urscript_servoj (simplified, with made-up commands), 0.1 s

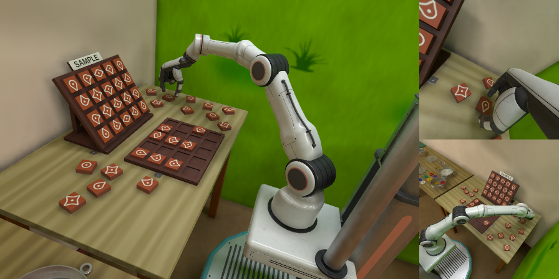R joints 38 42 58 6 55 -48, 733 -426 54, 1 1 -100, 97 -24 1, 36, tips 21 27 177, 21 106 178, 9 62 105, -14 57 94, -30 55 85. Torso joints 327. Base. Camera 229 711 602, 19 -82 -55, -94 -31 14
servoj([0.6622, 0.7396, 1.0131, 0.1090, 0.9516, -0.8437])
rq_move(187)
set_thumb([0.021, 0.027, 0.177])
set_index([0.021, 0.106, 0.178])
set_middle([0.009, 0.062, 0.105])
set_ring([-0.014, 0.057, 0.094])
set_little([-0.030, 0.055, 0.085])
set_torso([0.327])
set_base([0.000, 0.000, 0.0000])

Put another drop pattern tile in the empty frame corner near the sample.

servoj([0.6627, 0.7498, 1.0146, 0.1176, 0.9125, -0.8331])
rq_move(186)
set_thumb([0.021, 0.026, 0.176])
